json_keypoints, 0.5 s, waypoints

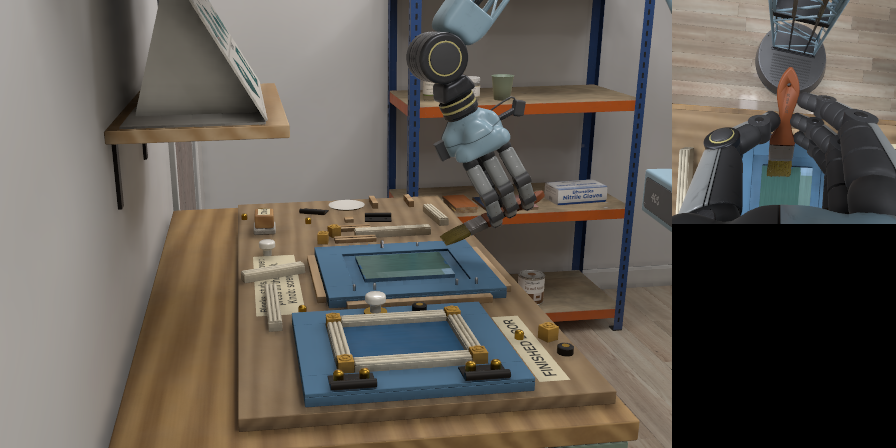R 451 -17 132, -44 -4 -90, -14 99 2, 12, tips 0 -17 175, 30 25 177, 0 18 177, -30 26 177. Base. Camera 743 1292 507, 0 -95 -30, -100 1 -1
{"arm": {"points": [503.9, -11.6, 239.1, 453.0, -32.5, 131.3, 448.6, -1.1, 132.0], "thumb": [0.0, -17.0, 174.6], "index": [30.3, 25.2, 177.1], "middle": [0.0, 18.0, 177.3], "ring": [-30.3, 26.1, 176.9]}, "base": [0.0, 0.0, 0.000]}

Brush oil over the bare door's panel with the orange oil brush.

{"arm": {"points": [539.8, -141.5, 246.2, 504.4, -154.6, 131.9, 501.8, -134.8, 132.1], "thumb": [0.0, 4.0, 164.6], "index": [30.3, 17.7, 175.1], "middle": [0.0, -4.3, 166.7], "ring": [-30.3, 17.0, 173.9]}}
